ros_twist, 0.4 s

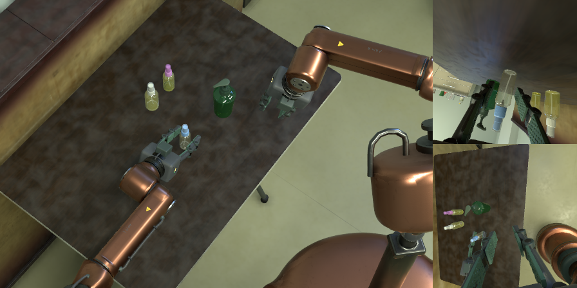R 612 79 1030, 21 12 -97, -44 -87 -20, 40. L 677 293 798, 68 -54 -50, 61 79 -2, 51. Camera -237 411 2587, 44 -10 -89, -14 -99 4

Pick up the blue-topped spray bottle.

right_twist: {linear: {x: 0.000, y: 0.000, z: 0.000}, angular: {x: 0.00, y: 0.00, z: 0.00}}
right_gripper: {position: 0.040}
left_twist: {linear: {x: 0.000, y: 0.002, z: -0.011}, angular: {x: 0.00, y: 0.00, z: 0.00}}
left_gripper: {position: 0.051}
